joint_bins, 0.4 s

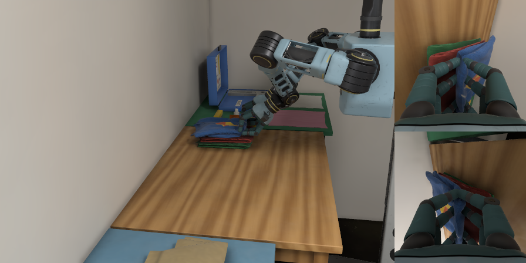R joints 93 54 -123 126 -163 50 91, 506 -138 67, 71 22 -67, -64 -18 -74, 0, tips 19 -7 127, 19 2 126, -19 7 128, -19 -11 130. L joints 104 -7 -127 103 -125 78 137, 476 -22 67, 72 16 -67, 65 18 74, 0, tips 18 10 129, 19 -6 127, -19 -8 128, -19 10 129. Torso joints 650. Base. Camera 15 1545 624, 36 -87 -33, -93 -38 -3

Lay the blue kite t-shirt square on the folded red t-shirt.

131 129 127 131 139 129 123 0 128 128 128 128 128 128 128 128 128 128 128 128 127 129 131 131 131 127 126 1 128 128 128 128 128 128 128 128 128 128 128 128 128 128 128 128
